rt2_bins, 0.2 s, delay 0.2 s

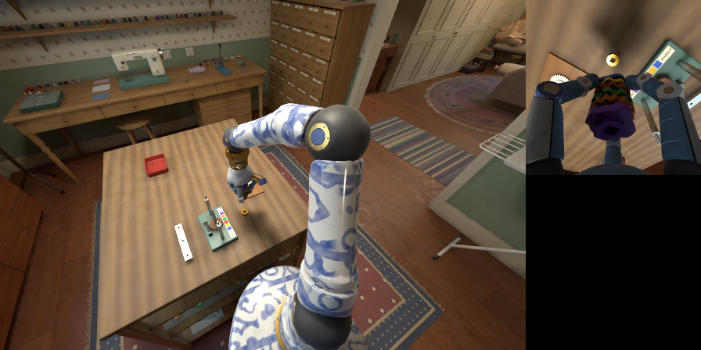R 493 71 132, 0 0 -100, -24 97 0, 35, tips 0 -29 146, 21 12 146, -20 12 146. Base. Camera 18 129 720, 67 -19 -72, -28 -96 0

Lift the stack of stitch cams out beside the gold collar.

0 128 128 117 128 128 128 219 128 128 128 128 128 128 128 128 128 128 128 128
